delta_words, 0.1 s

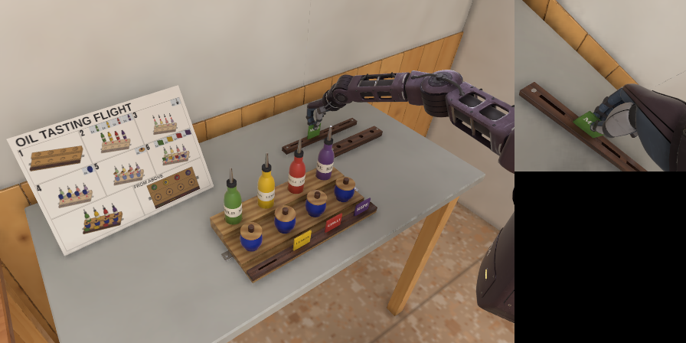R 186 707 1026, 0 100 0, -54 0 84, 0, tips 12 34 105, 19 46 105, 5 46 106, -8 34 51, -18 33 46. Base. Camera 766, 0 66 75, 100 0 0

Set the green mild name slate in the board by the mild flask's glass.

R up 1t502515494i499494497m500492496r500500499l500501498 B500500500
